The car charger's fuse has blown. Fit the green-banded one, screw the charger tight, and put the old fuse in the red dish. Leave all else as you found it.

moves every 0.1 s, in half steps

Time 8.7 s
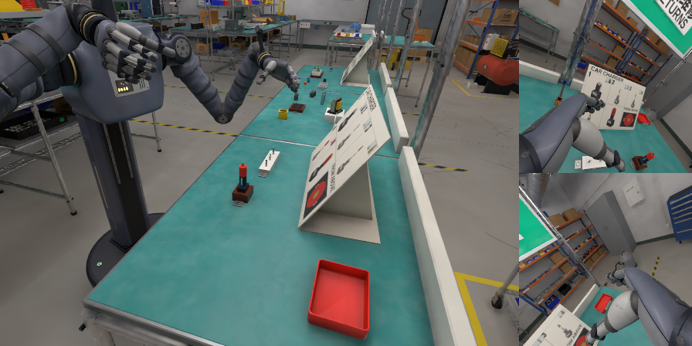C531 R456525391593536499500495400096t515488623i521606624m504606625r487607622l472604602e370549362 L517561493484540410402502518096t515512623i521394624m504394625r487393622l472396602e462612560

hold
B501500505
B504500517
B508500534
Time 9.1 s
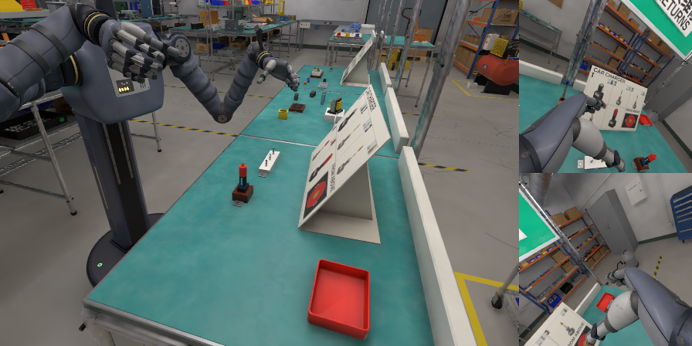C531 R460525393593536502503495400096t515488623i521606624m504606625r487607622l472604602e373549361 L517560497487540409401503515096t515512623i521394624m504394625r487393622l472396602e462612561

R506502502 L503502503 B511500549
B513501561
B515501568
R501498503 B516501570
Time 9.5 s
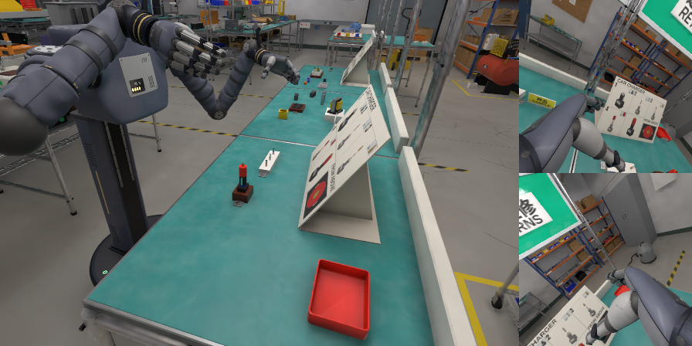C531 R484525407591536519522495402096t515488623i521606624m504606625r487607622l472604602e401549360 L521561520504540408400502497096t515512623i521394624m504394625r487393622l472396602e455612572

L499500502 B515501568
B514501562
B512501551
R496498498 L498498499 B509500537
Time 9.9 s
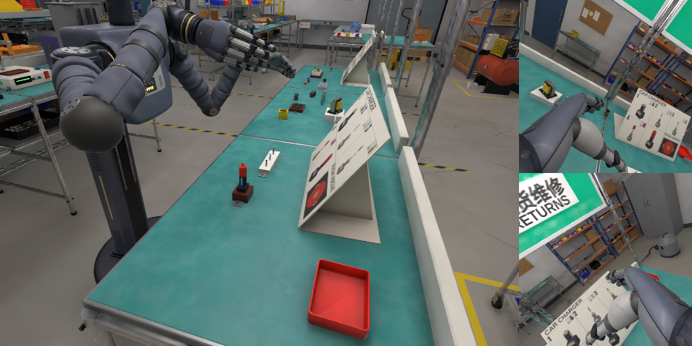C531 R503525425587536534538495408096t515488623i521606624m504606625r487607622l472604602e432549364 L520561542519539410402502480096t515512623i521394624m504394625r487393622l472396602e445612582

L499498497 B504500520
R495500496 L500498496
L498498495
hold
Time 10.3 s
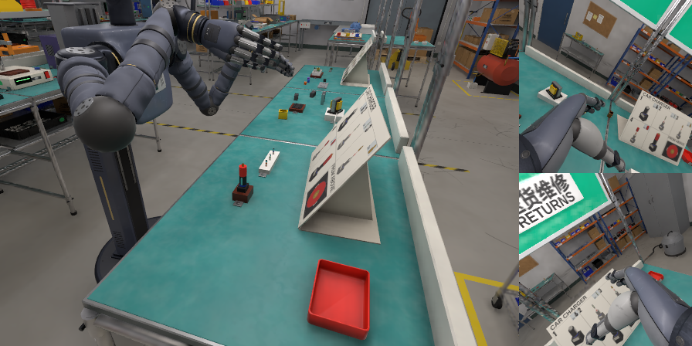C531 R504525427586536536540495408096t515488623i521606624m504606625r487607622l472604602e437549365 L519561544521540411403503478096t515512623i521394624m504394625r487393622l472396602e443612584

hold
R502500501
hold
hold
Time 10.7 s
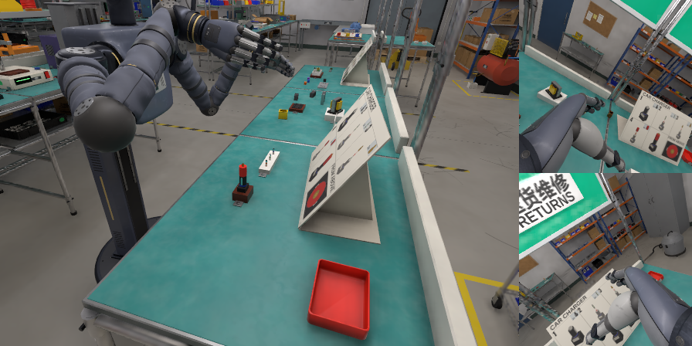C531 R505525427586536536540495408096t515488623i521606624m504606625r487607622l472604602e437549365 L519561544521540411403502478096t515512623i521394624m504394625r487393622l472396602e443612584

hold
Ri501500500r500492501l500499501
Ri502500500m501500500r500462496l502480507
Rm502500500r502437471l505448498
Ri502500500m502500500r502446450l507437471
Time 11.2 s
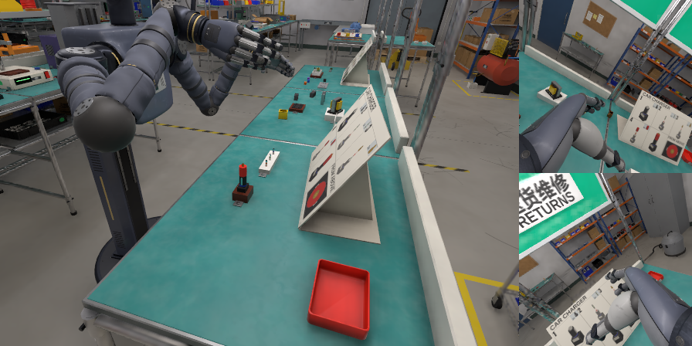C531 R505525426586536536540495408096t515488623i523605624m505606625r487567616l474581609e437549365 L519561544521540411403502478096t515512623i521394624m504394625r487393622l472396602e443612584

Rr502473451l505458452
Rr501495472
Rl500500482
hold
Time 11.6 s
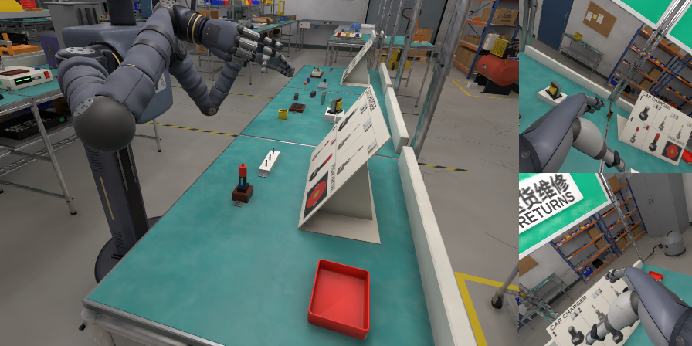C531 R505525426586536536540495408096t515488623i524605624m506606625r490540568l478539562e437549365 L519561544521540411403502478096t515512623i521394624m504394625r487393622l472396602e443612584

R498504499497498503500t500508501i500489501m500492500r500500499l501500498
R495512496490496509500t500512501i500485501m500488500
R491520492483494514500t500512501i500487500m500488500
R488526488477492518500t500512500i500489500m500488500
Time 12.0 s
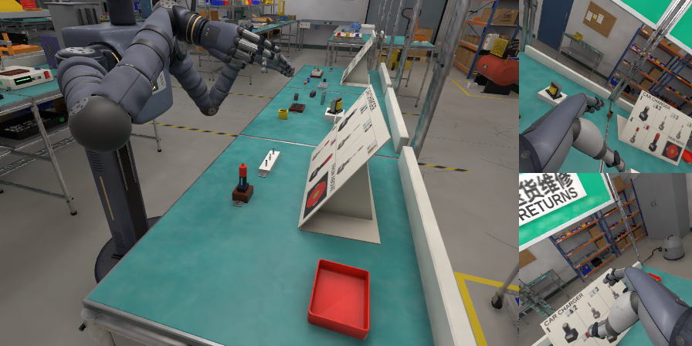C531 R504528426583543535543491410080t515499624i524591625m506595625r490540567l479539560e435549364 L519561544521540411403502478096t515512623i521394624m504394625r487393622l472396602e443612584

R486530487473492521500t500513500i500488500m500488500
R488532488473490523500t500513500i500487500m500488500
R488532488473490523500t500512500i500494500m500488500
R488532488473490523500t500504500i500495500m500495500
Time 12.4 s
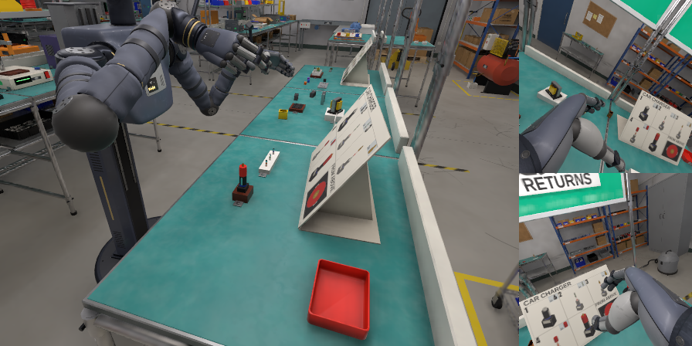C531 R501535423574560531550483415054t515512624i524578625m506583625r490540567l479539560e431548362 L519561544521540411403502478096t515512623i521394624m504394625r487393622l472396602e443612584

R488536488473490523500t500503500m500495500
R490544489473490523500t500503500m500497500
R489554491473490523500t500506499i500497499m500496499r500500499l500500499e488498497
R491564492473492523500t500502500i500499500m500499500e489500495
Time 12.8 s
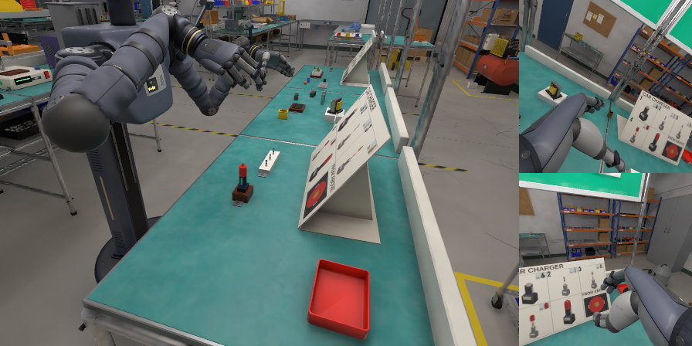C531 R498544420560577522559475424044t515517624i524575625m506576625r490540567l479539560e428547360 L519561544521540411403502478096t515512623i521394624m504394625r487393622l472396602e443612584

R492574492473490523500t500506499i500497499m500496499
R492586492473490523500t500499500i500501500m500500501
R492594494473490523500m500501500
R493598495473490523500i500502501
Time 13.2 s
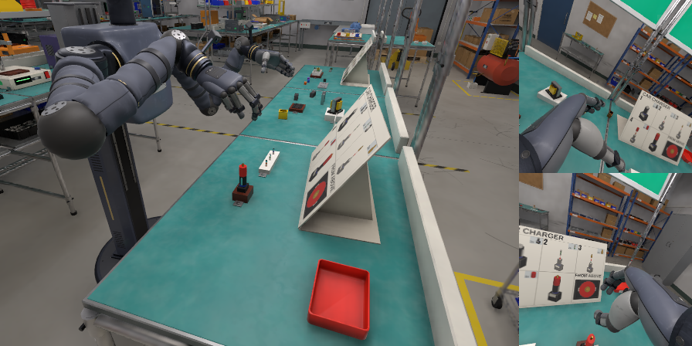C531 R495564418543590506570471435040t515520624i524574625m506574625r490540566l479539559e426551360 L519561544521540411403502478096t515512623i521394624m504394625r487393622l472396602e443612584

R495588496476492520500
R497568497480494515500
R496542498487496510500e504506502
R497518501
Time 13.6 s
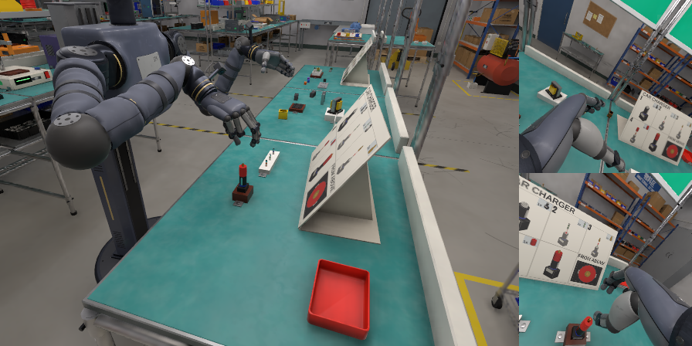C531 R494579417532595495577471443042t515519624i524575626m506576625r490540566l479539559e427555361 L519561544521540411403502478096t515512623i521394624m504394625r487393622l472396602e443612584

hold
hold
hold
R500504500502508505500t500504500i500495499m500495500
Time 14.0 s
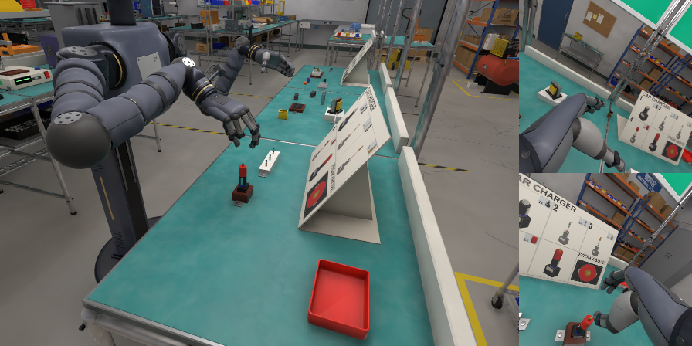C531 R494579417532595494577470443042t515519624i524575626m506576625r490540566l479539559e427555361 L519561544521540411403502478096t515512623i521394624m504394625r487393622l472396602e443612584

R500510500505516509500i500495499
R502516501506524511500t500504500i500496500
R502520501507530514500t500507499i499497500m500498499e542500523
R502522501508532517500t500501500i500500501m500499500e541478520
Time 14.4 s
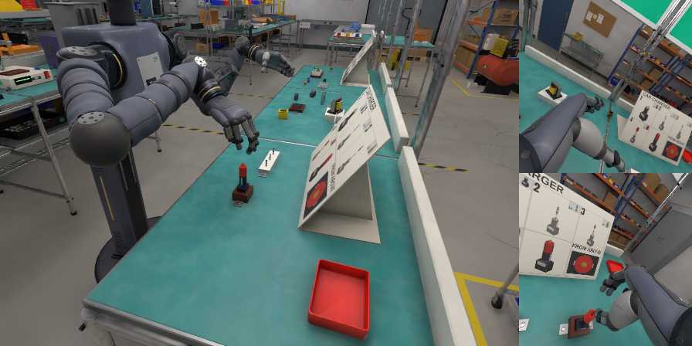C531 R494583417523597494569479430032t515524624i524570625m506571625r490540566l479539559e434556364 L519561544521540411403502478096t515512623i521394624m504394625r487393622l472396602e443612584

R500522500508532517500t500506499i500497499m500496499e538454519
R500520500508532517500t500497501i501500500m500501501e530446511
R500520500508532517500t500498501i500501500m500501501e529452515
R501520498508532517500e528462516
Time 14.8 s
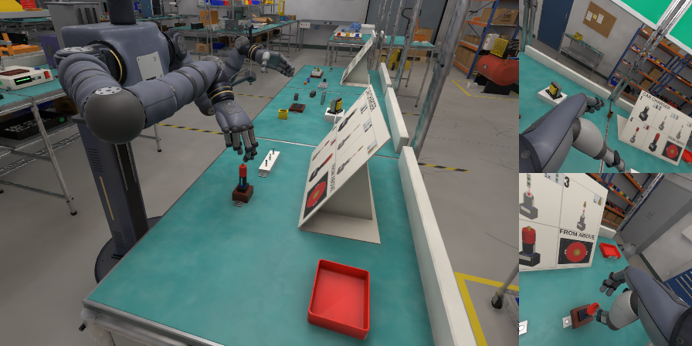C531 R493588417509600497549493413031t515524624i524570625m506570625r490540566l479539559e441546368 L519561544521540411403502478096t515512623i521394624m504394625r487393622l472396602e443612584

R501520498508530517500e523470517 Le502504501
R500516500508524512500e515480511
R500510500505518509500e511486509
hold
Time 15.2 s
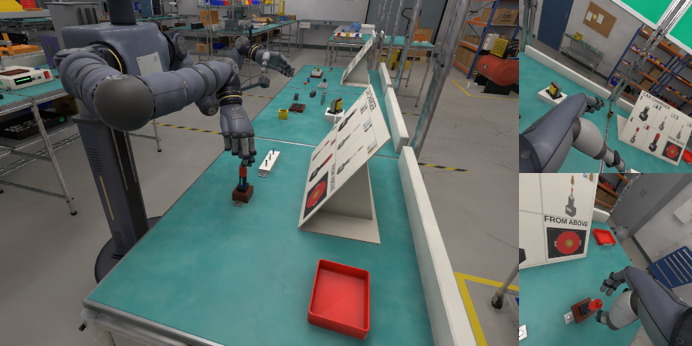C531 R493591417500600500535500406032t515523624i524570625m506571626r490540566l479539559e445541371 L519561544521540411403502478096t515512623i521394624m504394625r487393622l472396602e443612584

hold
hold
hold
R497514501e500496500
R497526501e500488500
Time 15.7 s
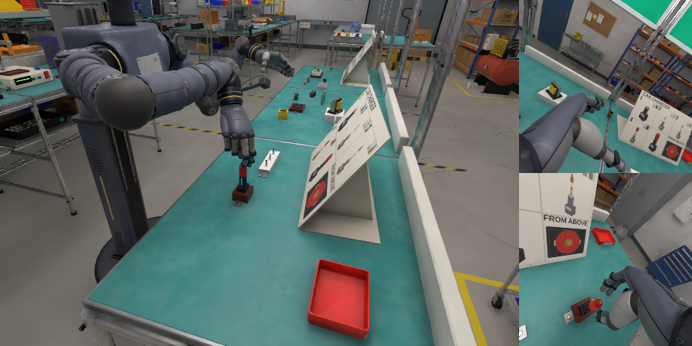C531 R493592417500600500535500406032t515523624i524570625m506571626r490540566l479539559e445541371 L519561544521540411403502478096t515512623i521394624m504394625r487393622l472396602e443612584

R497530501e503492503
R498526499e500494500
R498520499e500494500
R500512500e504492506
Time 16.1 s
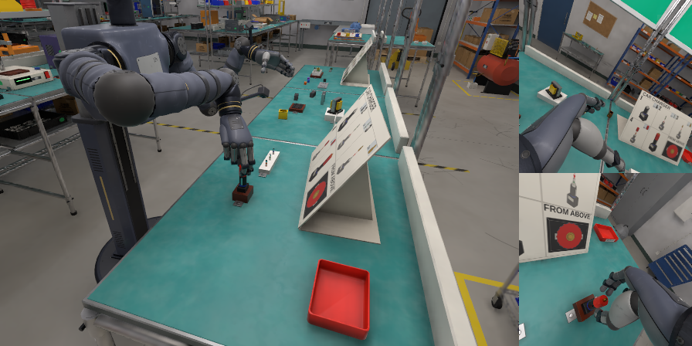C531 R492598417500600500535500406032t515523624i524570625m506571626r490540566l479539559e445539371 L519561544521539411403502478096t515512623i521394624m504394625r487393622l472396602e443612584

hold
R500502500
hold
Rt500505500i500496500m500495500
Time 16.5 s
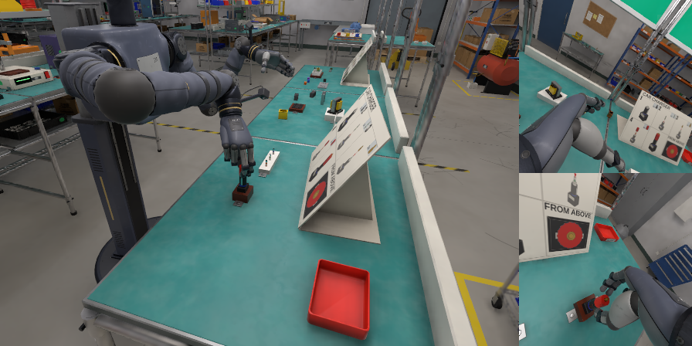C531 R492599417500600500535500406032t515523624i524570625m506571626r490540566l479539559e445539371 L519561544521540411403502478096t515512623i521394624m504394625r487393622l472396602e443612584

Rt500506500i500495500m500494500
Ri500495500m500494500
Rt500505500i500495500m500494500
Rt500504500i500495500m500494500
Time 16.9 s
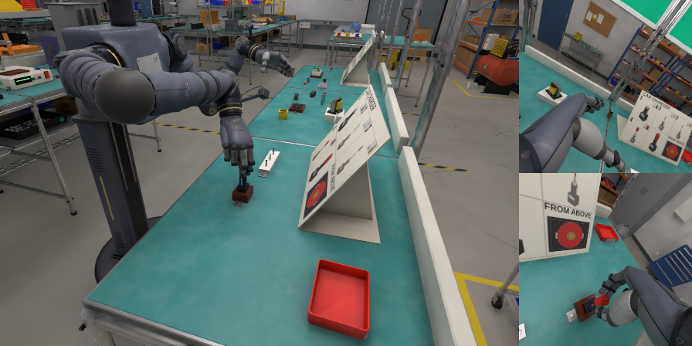C531 R492599417500600500535500406018t515530625i524564625m506563626r490540566l479539559e445539371 L519561544521540411403502478096t515512623i521394624m504394625r487393622l472396602e443612584

Rt500504500i500495500m500494500
Rt500500499i500495500m500494500
Ri500495500m500500499
Rt500505499i500498500m500497499
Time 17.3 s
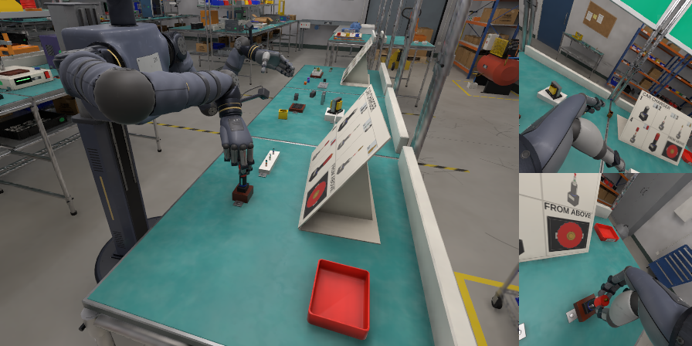C531 R492599417500600500535500406015t515529624i524559626m506559626r490540566l479539559e445539371 L519561544521540411403502478096t515512623i521394624m504394625r487393622l472396602e443612584

Rt501514497i499497498m500495497r500501499l500501499
Rt502521494i498494497m500491496r500500497l501500497
Rt501516495m500492496l501500497
R500500500500496500500t501514496i499493498r500500497l501501497
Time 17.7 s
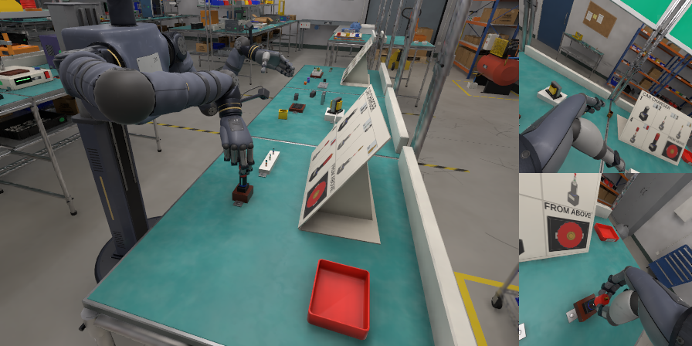C531 R492599417500600500535500406012t515532624i523560625m506559625r490540563l479539557e445539371 L519561544521540411403502478096t515512623i521394624m504394625r487393622l472396602e443612584

R500500500500478500500r500500497l501500497e489476495
R500500500500456500500l500500498
R498498499500446500500r500500497l500500498e461482474
R498500499500444500500
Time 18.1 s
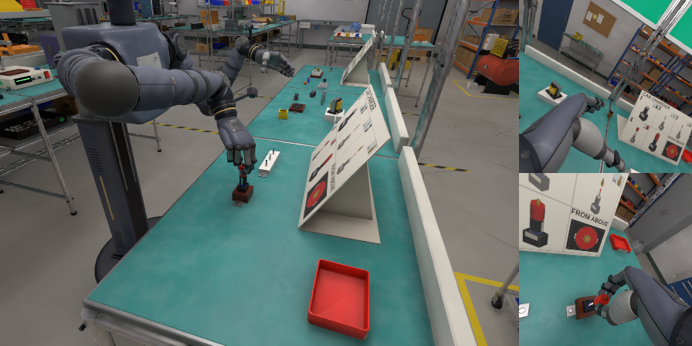C531 R492599417500600500562500422012t518532624i524560626m506558625r490540560l479540554e440535368 L519561544521540411403502478096t515512623i521394624m504394625r487393622l472396602e443612584

R500500500500442500500t498514496m500494498r500501497l500501498
R500500500500442500500t496516495i498492497l500501498
R500500500500444500500t494517494i498490497
R500500500500440500500t494519493i498489496m499494497r500501499l500501499
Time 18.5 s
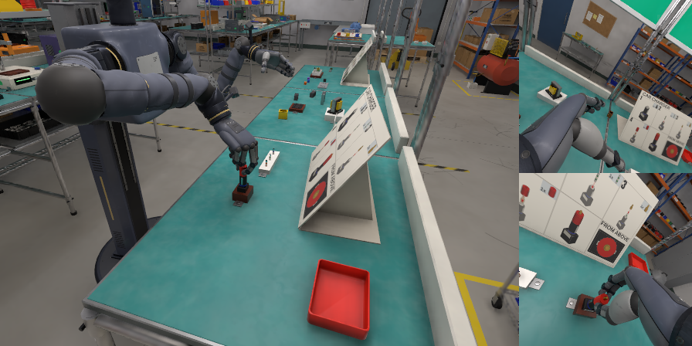C531 R492599417499600499586500449012t520532625i523561626m506557625r490541557l478541552e430536361 L519561544521539411403502478096t515512623i521394624m504394625r487393622l472396602e443612584

R500500500502424501500t494520493m499493497l500501499
R500500500502408501500t497520493m499491496r499501499
R498500499503408499500r499501499e427500477
R498500499503418499500e454482491
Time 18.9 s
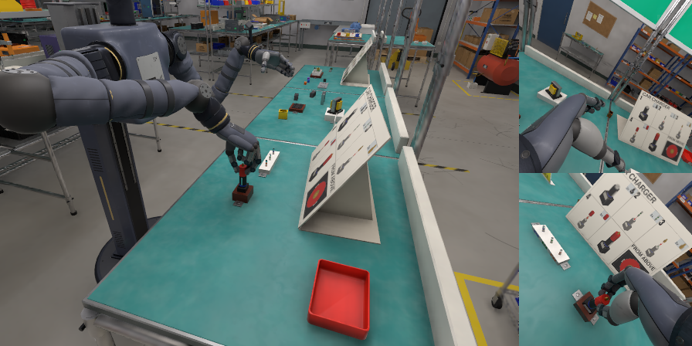C531 R492599417499600500599501516011t514533624i523560625m505559626r490542556l478542551e415537356 L519561544521540411403503478096t515512623i521394624m504394625r487393622l472396602e443612584

R500500500500424500500
R500500500500426500500
R501500498502428501500e498496499
R502500496502430501500
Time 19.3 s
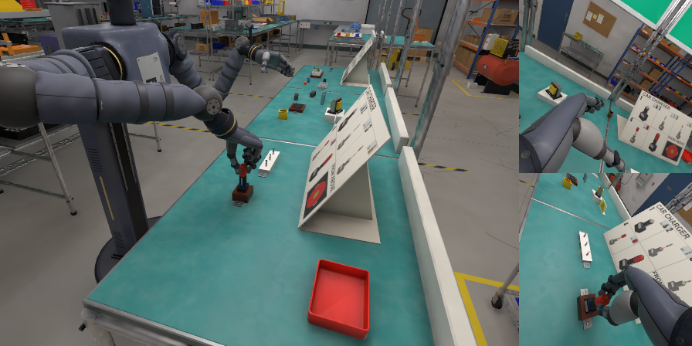C531 R492599417499600499581501559011t514533624i523560625m505559626r490542556l478542551e411535355 L519561544521540411403502478096t515512623i521394624m504394625r487393622l472396602e443612584

R501500498500426500500
R499500502500420500500
R499500502500414500500
R500500500500404500500e565508522
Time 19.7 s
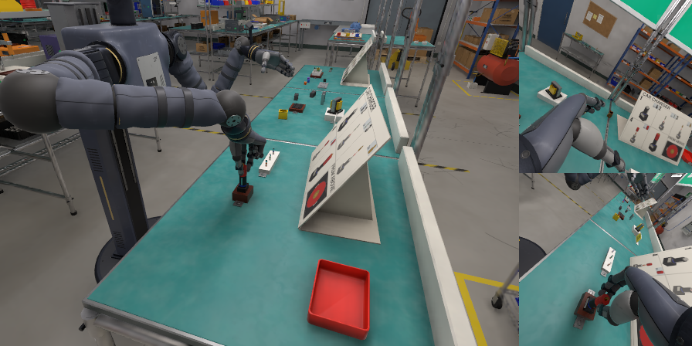C531 R492599417500600499536501593011t514533624i523560625m505559626r490542556l478542551e418537357 L519561544521540411403502478096t515512623i521394624m504394625r487393622l472396602e443612584

R500500500500394500500
R500500500500388500500
R500500500500386500500t502519493r500501500e592502549
R500500500500386500500
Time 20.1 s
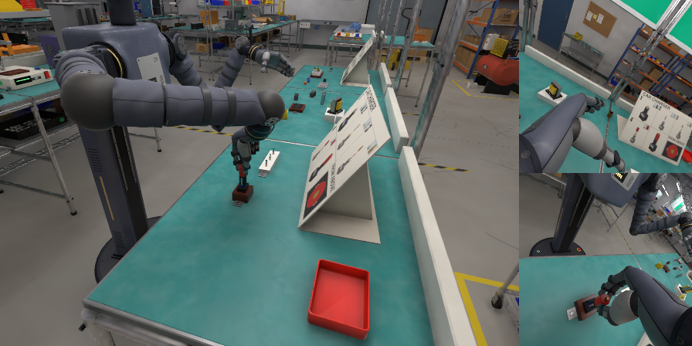C531 R492599417501600500458500591011t514533624i523560625m505559626r490542556l478542551e436539364 L519561544521540411403502478096t515512623i521394624m504394625r487393622l472396602e443612584

R500500500500386500500e580498557
R500500500497386501500
R500500500496390500500t501515495i499492497m500492496e561490555
R500500500497426501500t500506499i500497499m500497499
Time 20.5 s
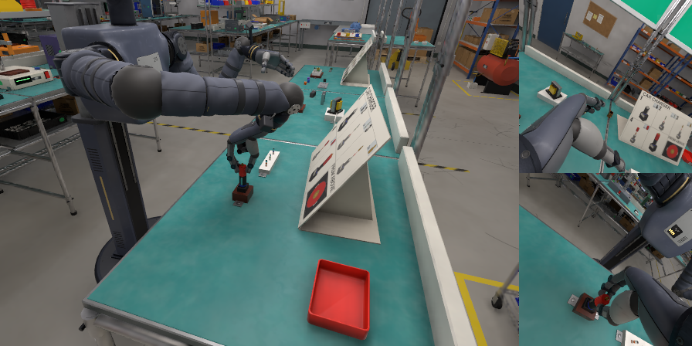C531 R492598417500600501403500524011t515533624i524560625m505559625r490543556l478542551e450538376 L519561544521540411403502478096t515512623i521394624m504394625r487393622l472396602e443612584

Rt500499500i500501500m500501500
R499500497498528499500t500498500i499502500m500502500
R499500497498576499500t500498500i499503500m500503500e468500469
R499500497498600499500t500497500i500504500m500504500
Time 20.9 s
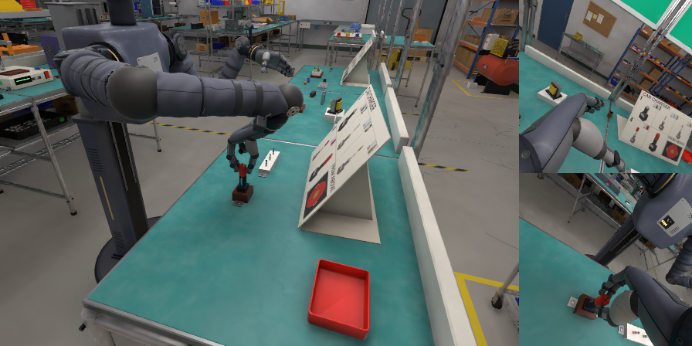C531 R492598417500600500410500543017t514530625i523562625m505561626r490543556l478542551e449538375 L519561544521540411403502478096t515512623i521394624m504394625r487393622l472396602e443612584

R500500500500604500500t500493500i500507500m500508500r500499504l500499501
R500500500501604498500t500495500m501507500l501498505e425504446
R500500500501604498500r500497504l500499504
R498498499501604498500i500501500r500499505l500499503e416496453
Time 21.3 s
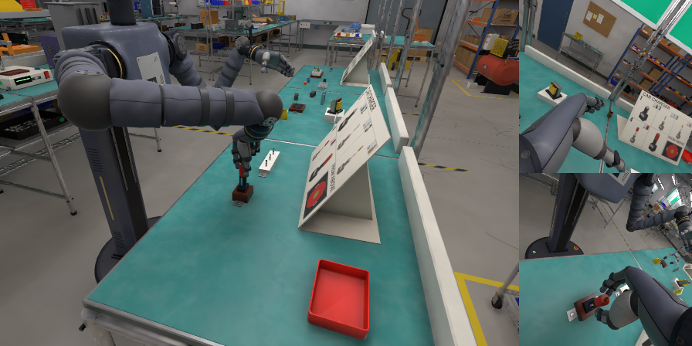C531 R493599417500600499464501593029t514525625i523569625m506569626r490541560l478540555e435539364 L519561544521540411402502478096t515512623i521394624m504394625r487393622l472396602e443612584

R498500499500606500500r500499505l501498503
R500500500501604498500e417488466
R500500500501600498500l501499503
R500498500501590498500r500500501e438480482
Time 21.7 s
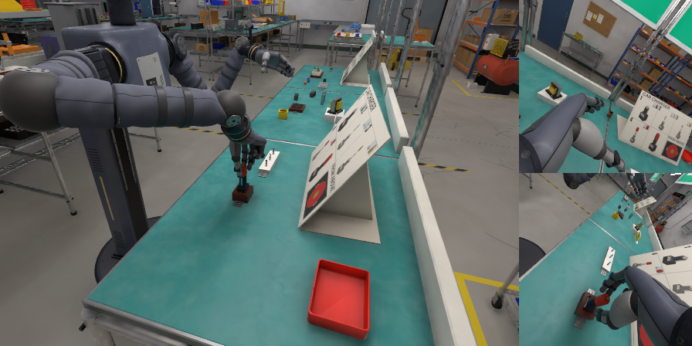C531 R493599417499600499545501589030t514524625i523569625m506569626r490540565l479538558e418537357 L519561544521539411403502478096t515512623i521394624m504394625r487393622l472396602e443612584

R499498502501580498500r500500501
R499498502501572498500l500501501
R499498502501570498500
R499500502500570500500e489506495
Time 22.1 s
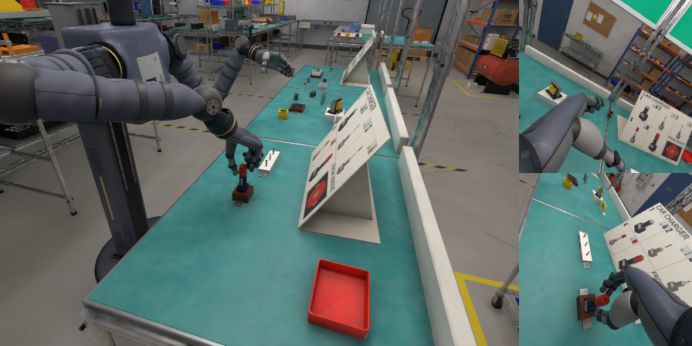C531 R492599417500600499581501559030t514524625i523569625m506569626r490540566l479539559e411533355 L519561544521540411403502478096t515512623i521394624m504394625r487393622l472396602e443612584

R499500502500570500500
R501500498500574500500
R503498499500580500500
R502498501500588500500
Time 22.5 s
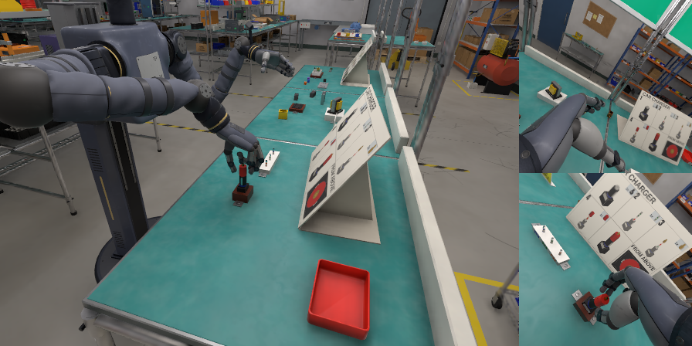C531 R492598417499600500600501509030t514524625i523569625m506569626r490540566l479539559e414535356 L519561544521540411403502478096t515512623i521394624m504394625r487393622l472396602e443612583

R501500503500596500500
R502500501498602499500
R502500501498604499500e604490552
R500502500499604502500t501506500i500495500m500494500
